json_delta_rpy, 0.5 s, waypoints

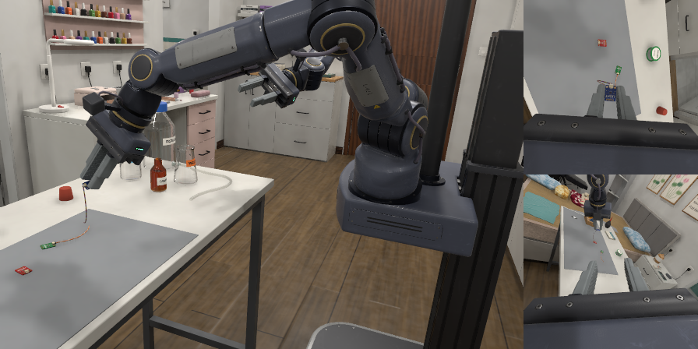R 406 139 278, 43 88 -20, 78 -25 58, 41. L 539 531 157, 48 21 -85, 86 -28 42, 17. Camera 10 1087 412, 33 -89 -31, -93 -36 5

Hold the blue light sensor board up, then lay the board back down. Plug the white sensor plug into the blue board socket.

{"right": {"position": {"x": -0.1, "y": -0.1, "z": 0.1}, "rotation": {"roll": -0.1, "pitch": 0.0, "yaw": 0.1}}, "left": {"position": {"x": 13.5, "y": 78.7, "z": -20.2}, "rotation": {"roll": 21.5, "pitch": 16.9, "yaw": 25.0}, "grip": 0.00}}
